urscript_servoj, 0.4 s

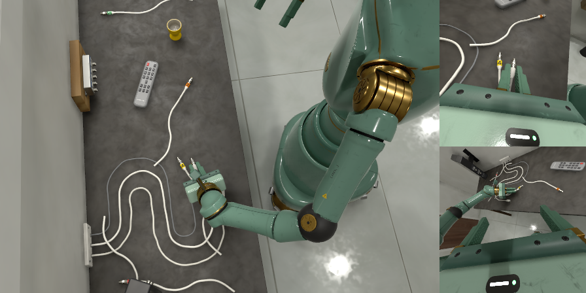R joints 86 39 -72 141 -135 71 52, 337 16 1185, 29 73 -62, 65 -63 -43, 110. L joints 18 62 -44 75 -50 44 -111, 453 368 842, 51 -66 -56, -79 -62 1, 11. Torso joints 397. Camera 276 784 2188, 9 -35 -93, -96 -26 1
servoj([1.4937, 0.6749, -1.2563, 2.4691, -2.3517, 1.2451, 0.9101]) # right
rq_move(0) # right
servoj([0.3191, 1.0747, -0.7752, 1.3159, -0.8808, 0.7682, -1.9390]) # left
rq_move(229) # left
set_torso([0.397])

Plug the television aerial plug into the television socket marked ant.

servoj([1.4937, 0.6751, -1.2568, 2.4694, -2.3529, 1.2459, 0.9107]) # right
servoj([0.1107, 1.2769, -0.6580, 1.6514, -0.6574, 0.3030, -1.6202]) # left
rq_move(255) # left
